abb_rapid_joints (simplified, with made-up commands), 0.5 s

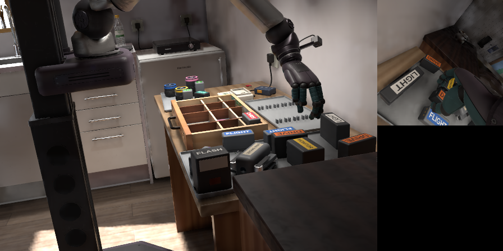R joints 37 62 31 83 96 -59 -57, 579 -265 874, -1 -1 -100, 7 -100 1, 51, tips 15 14 124, 24 80 126, 7 79 125, -10 40 66, -21 39 59. Torso joints 749. Base. Camera 68 -1181 1195, 19 93 -31, 97 -23 -10
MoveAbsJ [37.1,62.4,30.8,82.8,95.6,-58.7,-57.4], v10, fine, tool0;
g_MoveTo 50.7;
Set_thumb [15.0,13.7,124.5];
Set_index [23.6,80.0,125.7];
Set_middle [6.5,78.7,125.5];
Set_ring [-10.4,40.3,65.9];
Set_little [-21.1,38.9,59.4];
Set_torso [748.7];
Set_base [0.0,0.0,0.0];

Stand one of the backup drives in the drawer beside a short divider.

MoveAbsJ [42.0,73.3,31.8,57.4,97.9,-53.3,-83.4], v300, fine, tool0;
g_MoveTo 48.0;
Set_thumb [15.1,15.3,124.5];
Set_index [23.6,78.7,124.7];
Set_middle [6.5,78.4,125.1];
Set_ring [-9.9,40.3,66.4];
Set_little [-21.5,39.4,59.8];
Set_base [0.0,0.1,0.0];
